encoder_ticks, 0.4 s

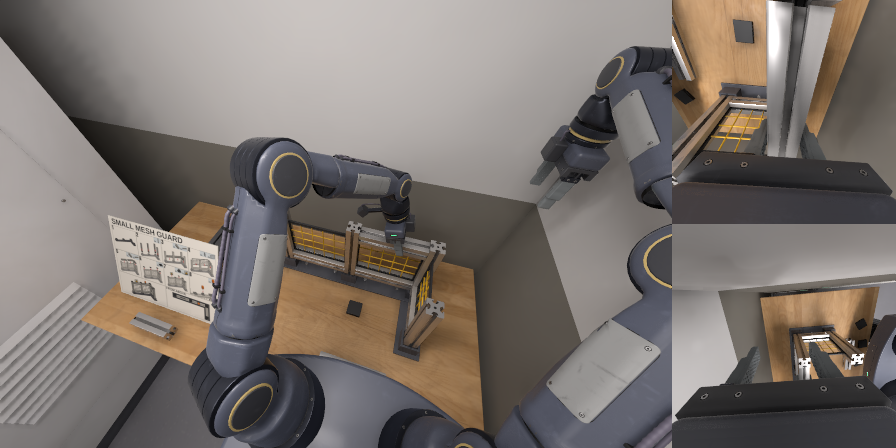R joints -3 36 5 40 -23 104 91, 566 -281 492, 0 0 -100, -100 0 0, 70. L joints -22 46 3 83 -7 52 118, 508 -29 262, 0 -27 -96, 100 0 0, 40. Torso joints 578. Base. Camera 48 23 839, 63 20 -75, 31 -95 0
2016,2461,2102,2507,1782,3236,3082,70,1802,2574,2078,2994,1967,2645,3389,40,578,0,0,2048

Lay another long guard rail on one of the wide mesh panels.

2016,2462,2102,2505,1782,3237,3082,70,1799,2577,2074,2994,1964,2647,3392,60,577,0,0,2048
